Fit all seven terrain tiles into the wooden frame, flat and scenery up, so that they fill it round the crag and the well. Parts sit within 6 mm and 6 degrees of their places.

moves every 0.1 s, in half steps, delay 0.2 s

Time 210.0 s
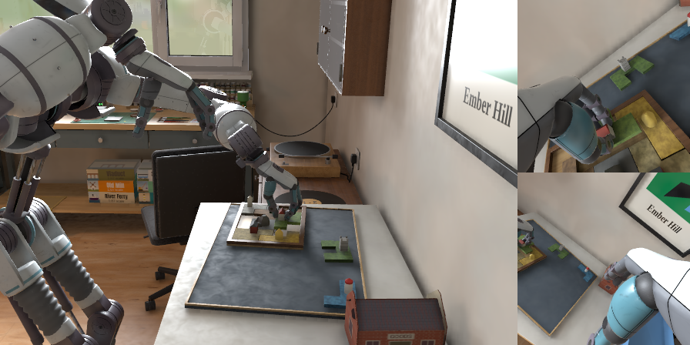C519 R458566518500600500599500510119t521486652i530630654m506630655e363563438 L521663629500600501401500511014t521459652i534424654m509424653e456598741

L498500500
hold
hold
L498508500498498500500
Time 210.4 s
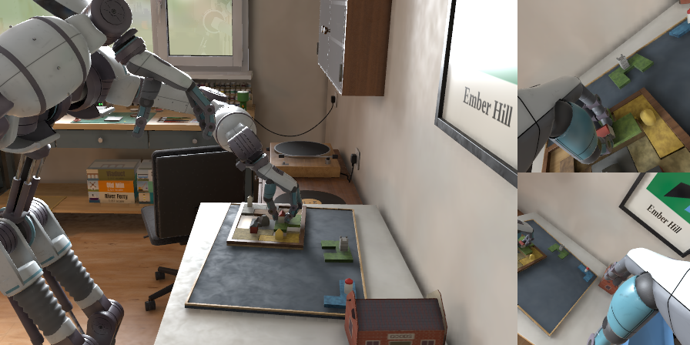C519 R458566518500600500599500510119t521486652i530630654m506630655e363563438 L521663629501600501401501511014t521459652i534424654m509424653e455598741

L498514500
L498514500
L500506500
L500504500
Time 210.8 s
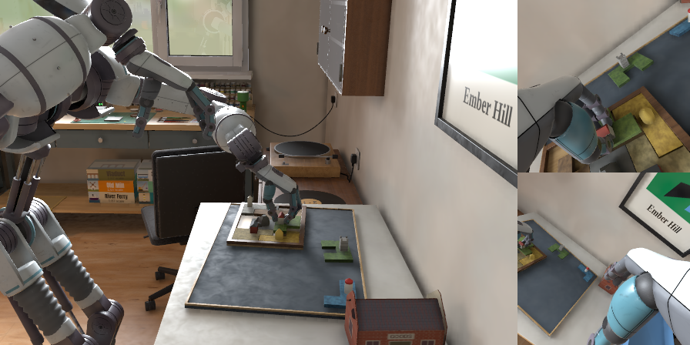C519 R458566518500600500599500510119t521486652i530630654m506630655e363563438 L520665629501600500401501510014t521459652i534424654m509424653e455599741

L500504500
L500508498
L500508498
L500508496
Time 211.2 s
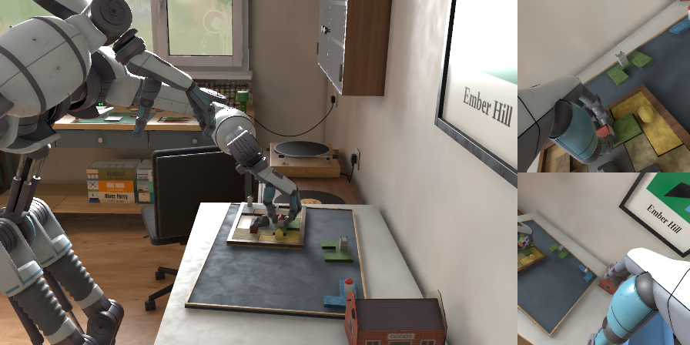C519 R458566518500600500599500510119t521486652i530630654m506630655e363563438 L520667629501600500401501510014t521459652i534424654m509424653e455600741

L500506496
Lt501482494m499509497
L498502500
L498502500
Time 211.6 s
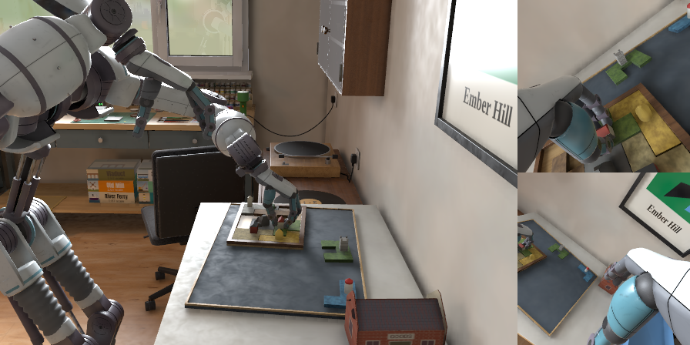C519 R458566518500600500599500510119t521486652i530630654m506630655e363563438 L520668628501600500401501510014t521459652i534424654m509424654e455601740

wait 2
Lt501487496i499507497m499507497
L500498500t500496499i500502499m500502499
Lt500501500i500499500m500499500
L500496500
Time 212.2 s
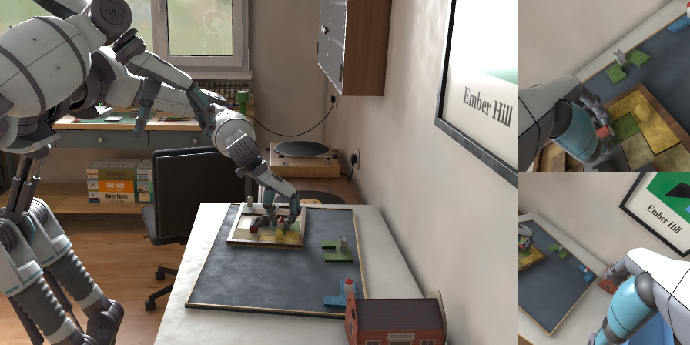C519 R458566518500600500599500510119t521486652i530630654m506630655e363563438 L520669628501600500401501510015t521459652i534424654m509424654e455601740

Li500499500m500499500
L500496500t500501500i500499500m500499500
L500482500t500503500i500497500m500497500
L504462498t500508500i500493500m500493500e506480503
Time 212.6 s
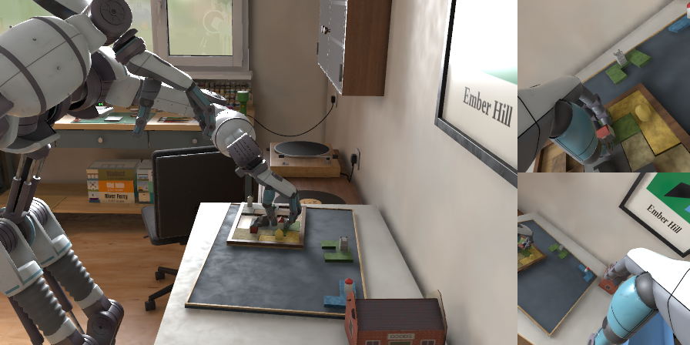C519 R458566518500600500599500510119t521486652i530630654m506630655e363563438 L520668628501600500401501510019t521461652i534422654m509422654e455601741

L517436488t500508500i500493500m500493500e519472492
L536422474500498500500m500495500e534472474
L563444451500496500500e553486444
L589474431500494500500i500499500m500499500e566498417
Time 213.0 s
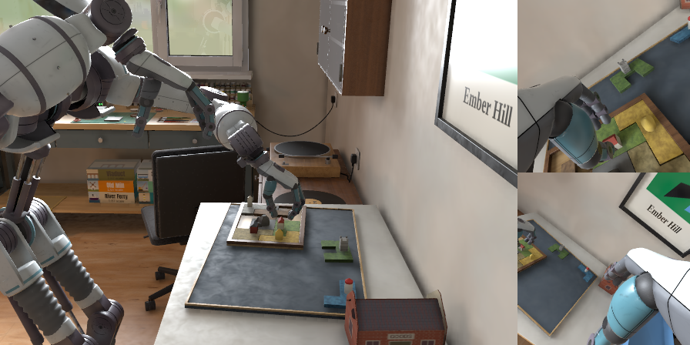C519 R458566518500600500599500510119t521486652i530630654m506630655e363563438 L524656626501600500400501510034t521469653i534415654m509414654e459596739

L603496421502494502500t501501500e568508401
L608496419502494500500t501501501e564504393
L604500419500494500500e557504392
L603500423500492498500e551502392
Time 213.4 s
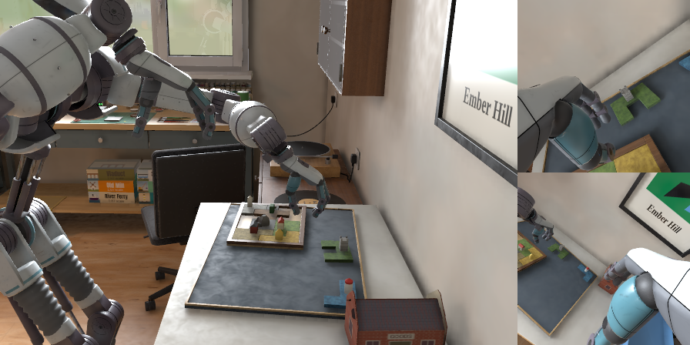C519 R459566518500600500599500510119t521486652i530630654m506630655e364563438 L544653610499600501400499506036t521470653i534414654m509414654e472596719

L588514433500494498500e538506402
L571522447500496498500e526508419
L543530470e511512453
L517532490
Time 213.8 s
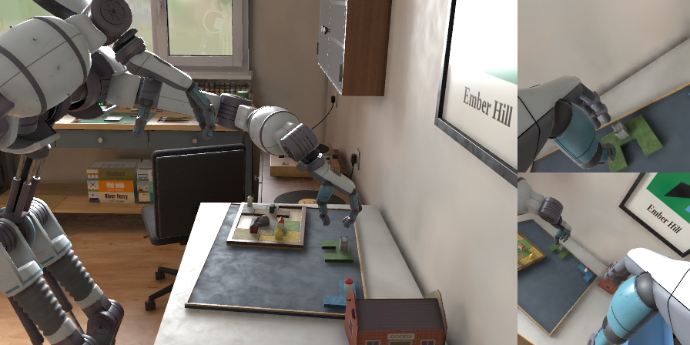C519 R458566518500600500599500510119t521486652i530630654m506630655e363563438 L563655596498600501400498501036t521471653i534414654m509413654e481597698

L502518502
hold
hold
hold
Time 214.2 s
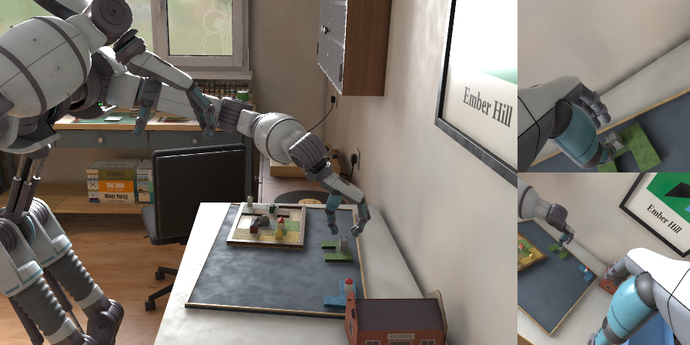C519 R458566518500600500599500510119t521486652i530630654m506630655e363563438 L565658595499600501400499501036t521471653i534414654m509413654e481599696

hold
L500502500
L500502500
L500502500
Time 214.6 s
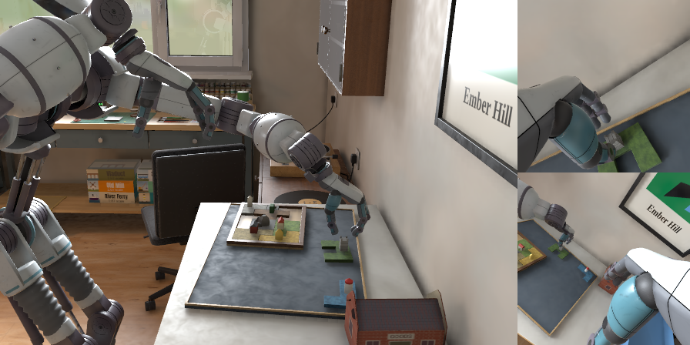C519 R458566518500600500599500510119t521486652i530630654m506630655e363563438 L565659595499600501400499501036t521471653i534414654m509413654e481599696

hold
hold
L500516500t500496500i500502501m500503500
L500532500t500492500i500505501m500507500
L500542500t500490500i500509500m500510500
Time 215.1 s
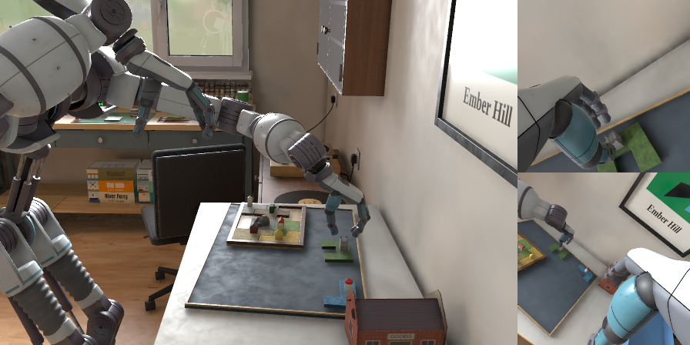C519 R458566518500600500599500510119t521486652i530630654m506630655e363563438 L565660595500600501400500501035t521470653i534414654m509414654e481599696

L500540500t500495500i500506500m500505500
L500530500t500499500i500506500m500505500
L500520500t500495498i499502499m500501499e500504498
L500510500t501487496i499505498m499505498
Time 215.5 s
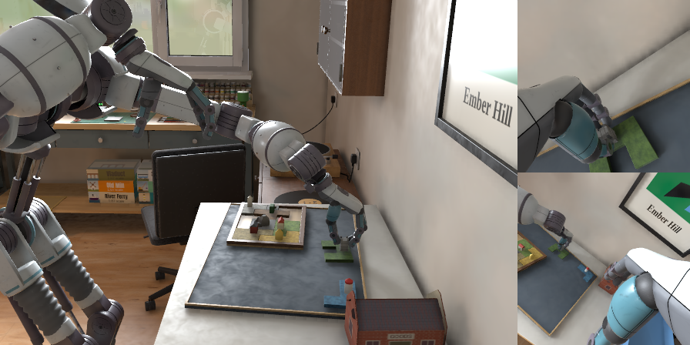C519 R458566518500600500599500510119t521486652i530630654m506630655e363563438 L565668595499600501400499501020t522463654i534422655m509422655e480604695

L500506500t502481494i499507497m499506497
Lm499507497
L500500500t502482494i499509497m500508496
L498480502t502480494i498510497m500509497
L495456511
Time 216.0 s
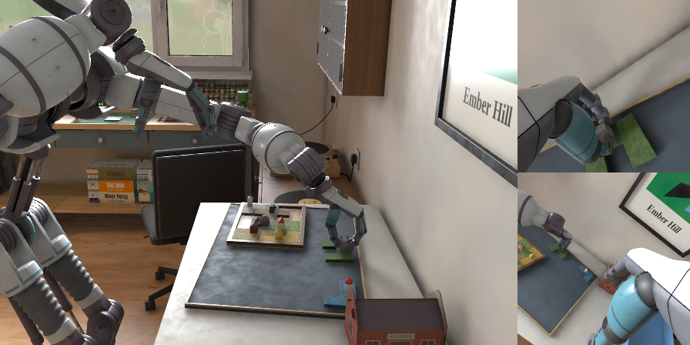C519 R458566518500600500599500510119t521486652i530630654m506630655e363563438 L565669595500600501400500501016t522460652i534423654m508423654e480603695

L480424542e495464555
L460412580500504500500e481454592
L447432610500506500500t502483494e460464621
L438468627500506500500e443478628
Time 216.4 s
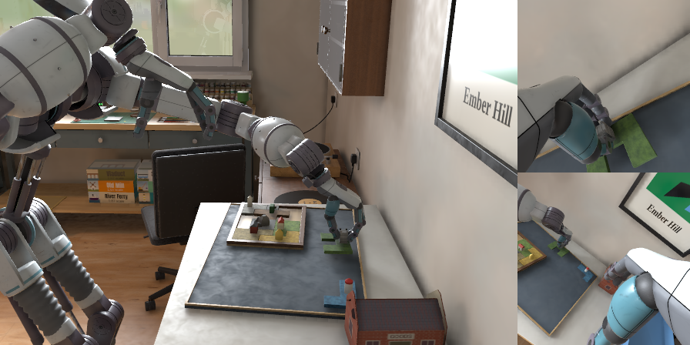C519 R459567518500600500599500510119t521486652i530630654m506630655e363563438 L562658600500600501400500501016t522460652i533423654m509423654e478597706

L435496633500506502500t501484495i499509497m499508496e429486632
L437500631500506502500i499508498m499508497e420480627
L435502629500506502500e414476621
L434506627500506500500e407474614
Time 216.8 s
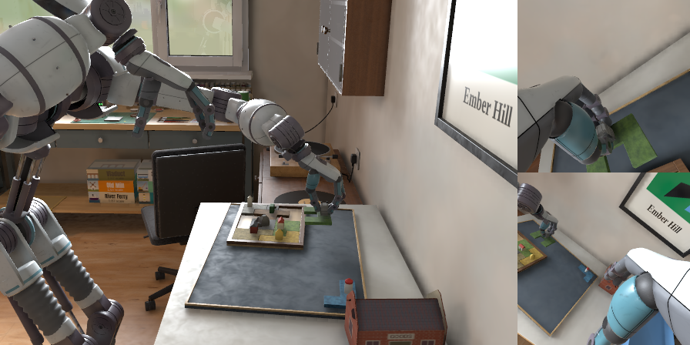C519 R458566519500600500599499510119t521486652i530630654m506630655e363563438 L549652627501600500400501506016t521460652i533423654m509423654e464593733

L441530616500506500500e409482598
L452548599500504502500
L470554561
L490538523500502502500t502485496
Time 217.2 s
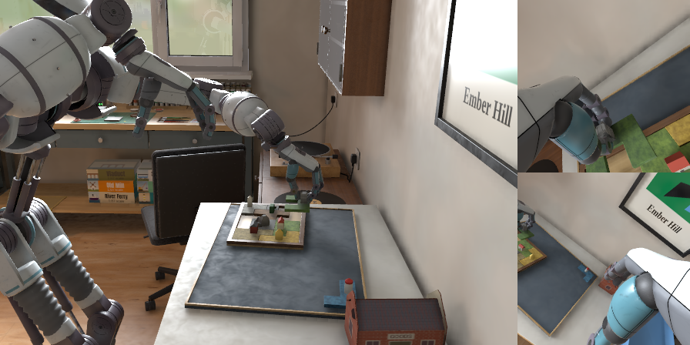C519 R458566518501600500599499510119t521486652i530630654m506630655e363563438 L536656652502600500401502510016t521460652i533423654m508423654e446590754

L500522504
hold
hold
L498498500t501486496i499507498m500507497
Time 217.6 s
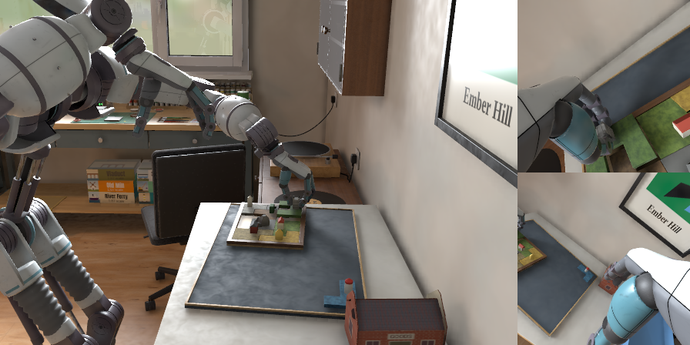C519 R459566518500600500599500510119t521486652i530630654m506630655e364563438 L534663657501600500401501511016t521460653i533423654m508423654e443591756

hold
Lm500506497
hold
L500498498t501487496
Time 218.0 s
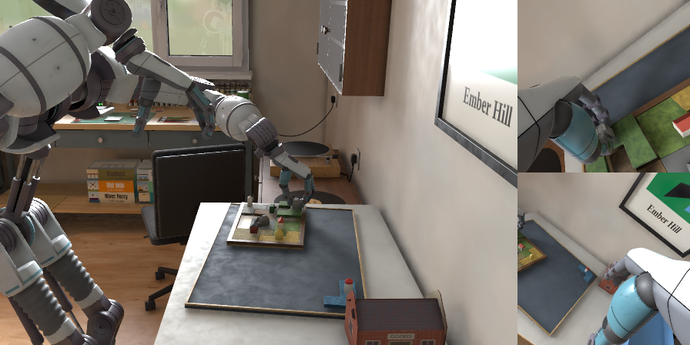C519 R458566518500600500599500510119t521486652i530630654m506630655e364563438 L534663657501600500401501511017t521460653i533423654m509423654e443591756

hold
hold
Lt501486496
hold
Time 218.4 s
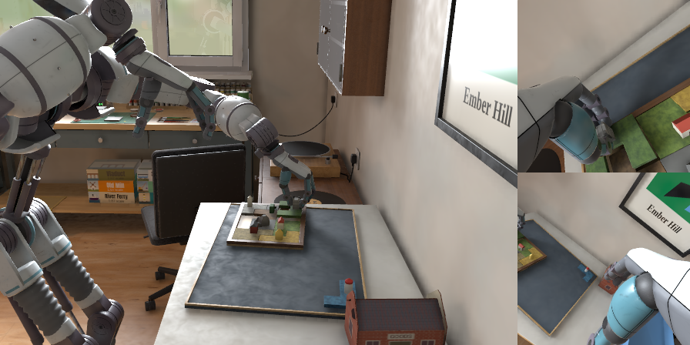C519 R458566518500600500599500510119t521486652i530630654m506630655e364563438 L534663657501600500401501511017t521460653i533423654m509423654e443591755

L500504500
L500510502498498502500
L500514502496498504500
L500510502
L500506500
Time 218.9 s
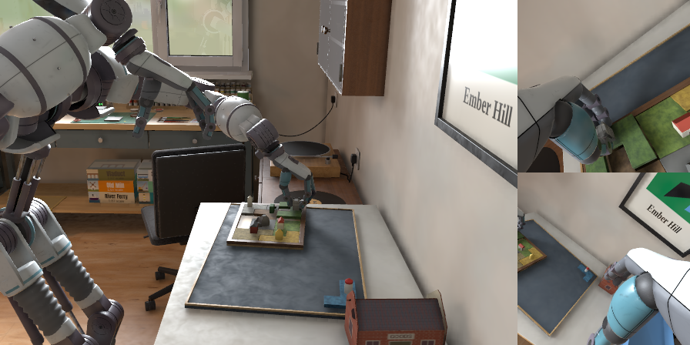C519 R458566518500600500599500510119t521486652i530630654m506630655e364563438 L534664657499600499401499510017t521460653i533423654m509423654e443591755

L500504500
L500506500
L500508500
L500508500
